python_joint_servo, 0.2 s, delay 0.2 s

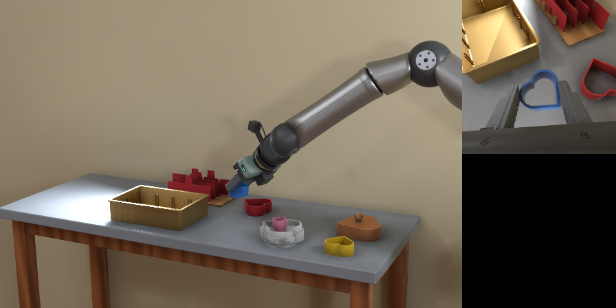R joints 12 52 21 77 -90 27 -89, 825 -59 113, 71 -28 -65, -36 -93 1, 46. Torso joints 482. Camera 31 1522 615, 45 -86 -23, -89 -45 -1
arm.servo_j([0.211, 0.912, 0.363, 1.342, -1.565, 0.480, -1.559])
arm.gripper.move(0.046)
torso.move(0.482)

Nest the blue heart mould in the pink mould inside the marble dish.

arm.servo_j([0.308, 0.878, 0.380, 1.429, -1.901, 0.216, -1.455])
arm.gripper.move(0.043)
